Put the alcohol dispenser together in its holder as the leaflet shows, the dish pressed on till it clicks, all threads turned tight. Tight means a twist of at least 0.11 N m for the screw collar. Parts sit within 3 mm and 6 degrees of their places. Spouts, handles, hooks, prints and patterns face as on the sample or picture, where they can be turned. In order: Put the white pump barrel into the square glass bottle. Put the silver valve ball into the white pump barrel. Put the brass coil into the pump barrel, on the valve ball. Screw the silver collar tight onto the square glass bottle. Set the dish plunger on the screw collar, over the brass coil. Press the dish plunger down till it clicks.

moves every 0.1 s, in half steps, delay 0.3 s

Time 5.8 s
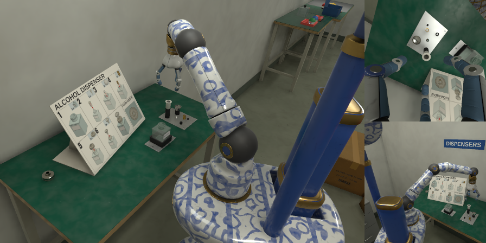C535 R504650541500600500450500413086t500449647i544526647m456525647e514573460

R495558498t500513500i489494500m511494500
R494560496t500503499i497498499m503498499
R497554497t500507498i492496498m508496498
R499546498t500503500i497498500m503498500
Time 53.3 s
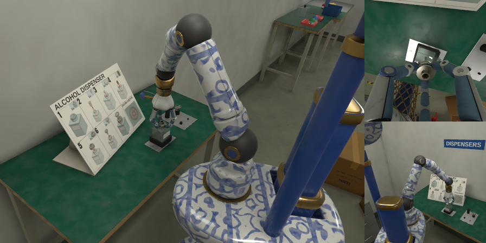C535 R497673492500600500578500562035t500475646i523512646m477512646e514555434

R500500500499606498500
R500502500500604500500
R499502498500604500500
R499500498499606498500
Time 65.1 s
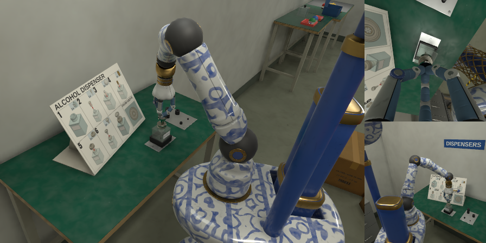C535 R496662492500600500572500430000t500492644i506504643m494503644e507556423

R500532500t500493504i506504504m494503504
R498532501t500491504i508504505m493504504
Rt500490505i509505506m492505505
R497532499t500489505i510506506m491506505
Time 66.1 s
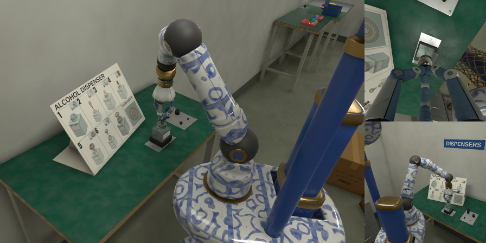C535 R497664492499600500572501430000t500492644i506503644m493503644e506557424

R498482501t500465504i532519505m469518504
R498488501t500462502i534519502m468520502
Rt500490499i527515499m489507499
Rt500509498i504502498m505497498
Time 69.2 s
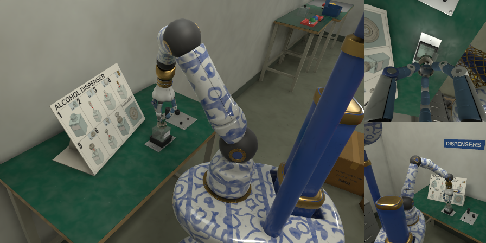C535 R496664492500600500572500430029t500479646i521512646m480511646e506557424

Rt500498500i502501500m498501500
Rt500497500i502501500m498501500
R500496500t500493500i505503500m495503500
R500486500t500492500i505503500m495503500
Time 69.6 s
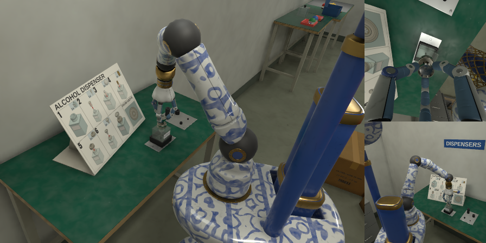C535 R496664492500600500572500430032t500478646i522513646m479512646e506557424

R502474499
R503452497m497502500
R507432490
R520422471
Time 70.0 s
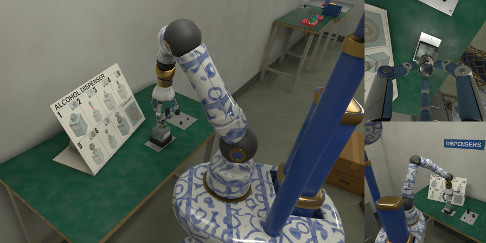C535 R496662492500600500572500430044t500470646i527515646m474515646e506557423

R533424452
R536438449
R532452455e579468465
R522466466e559480476
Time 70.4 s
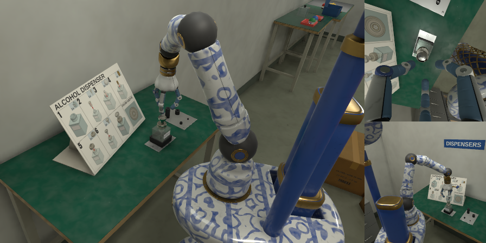C535 R499648488499600500572501430048t500468646i528516647m472516646e515550417

R514480478e535490485
R508490488e513496490
R506494493e499500492
Re495500494
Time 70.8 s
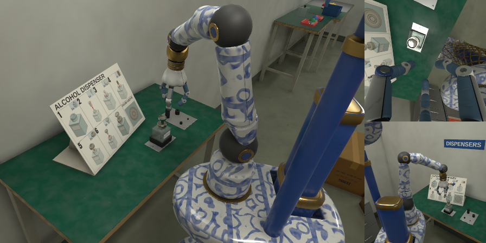C535 R505638479499600500572501430048t500468646i528516647m472516646e532543409

hold
hold
hold
hold
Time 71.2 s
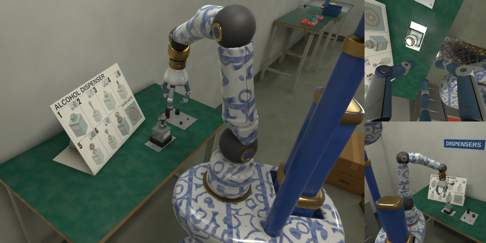C535 R506637478499600500572501430048t500468646i528516647m472516646e534542408

hold
hold
hold
hold
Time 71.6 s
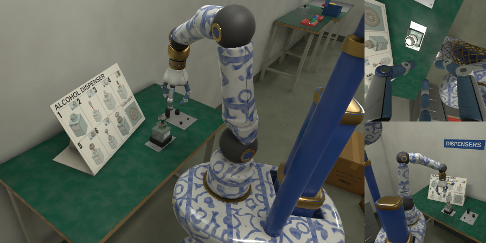C535 R506637478499600500572500430048t500468646i528516647m472516646e534542408

hold
hold
hold
hold
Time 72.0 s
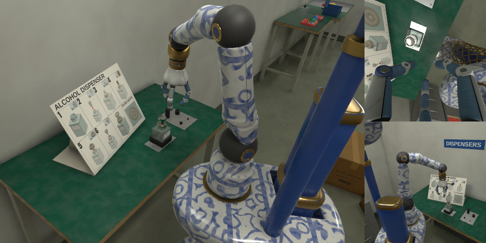C535 R506637478499600500572500430048t500468646i528516647m472516646e534542408

done
